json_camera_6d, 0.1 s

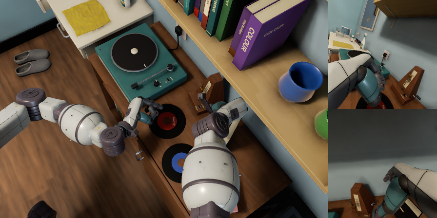R 226 -20 1040, -9 -16 98, 97 -22 5, 66, tips 22 -1 154, 22 117 155, 8 54 93. L -21 -5 1152, 80 -3 60, 22 95 -24, 0, tips 29 -54 100, 26 -59 153, 9 -54 93. Camera 1188, 1 -41 -91
{"right": {"position": [0.226, -0.020, 1.040], "rotation": [-0.205, -0.963, -0.174, 0.975, -0.217, 0.052], "gripper": 0.066, "thumb": [0.022, -0.001, 0.154], "index": [0.022, 0.117, 0.155], "middle": [0.008, 0.054, 0.093]}, "left": {"position": [-0.021, -0.005, 1.152], "rotation": [0.563, -0.323, -0.761, 0.218, 0.946, -0.241], "gripper": 0.000, "thumb": [0.029, -0.054, 0.100], "index": [0.026, -0.059, 0.153], "middle": [0.009, -0.054, 0.093]}}

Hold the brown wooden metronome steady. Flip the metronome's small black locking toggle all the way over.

{"right": {"position": [0.230, -0.037, 1.087], "rotation": [-0.266, -0.953, -0.148, 0.955, -0.282, 0.097], "gripper": 0.067, "thumb": [0.022, -0.001, 0.153], "index": [0.022, 0.118, 0.155], "middle": [0.008, 0.054, 0.093]}, "left": {"position": [0.019, 0.004, 1.171], "rotation": [0.574, -0.256, -0.777, 0.189, 0.966, -0.178], "gripper": 0.000, "thumb": [0.030, -0.055, 0.099], "index": [0.026, -0.060, 0.153], "middle": [0.009, -0.054, 0.093]}}
